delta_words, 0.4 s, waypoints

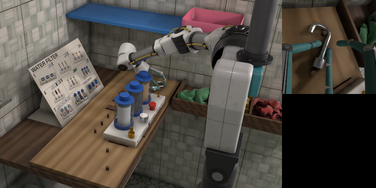R 137 887 1635, 61 76 23, 40 -4 -92, 28, tips 0 -29 200, 25 15 200, -3 2 198. Base. Camera 1702, 2 50 87, 100 -5 0

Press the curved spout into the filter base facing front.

R down 4 tipaway 0 close 4t500506501i500500500m500500500 B500500500
